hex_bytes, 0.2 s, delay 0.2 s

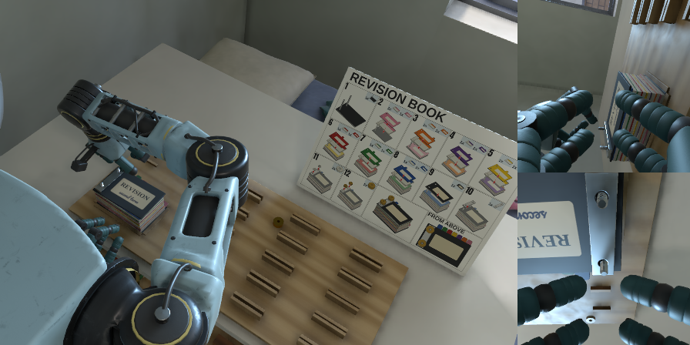R -217 812 688, 17 95 25, -84 0 55, 21, tips 19 -19 109, 19 19 109, -19 19 109, -19 -18 109. L -212 792 491, 53 10 85, 10 98 -18, 17, tips 19 17 131, 19 -16 131, -19 -16 131, -19 16 131. Base. Camera 897, 7 77 64, 100 -9 0

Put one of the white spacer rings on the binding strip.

6527D98B86FE7535E8CE2800800800800800800800800800800800800800800800800800800D93800800800800800800800800800800800800800800800
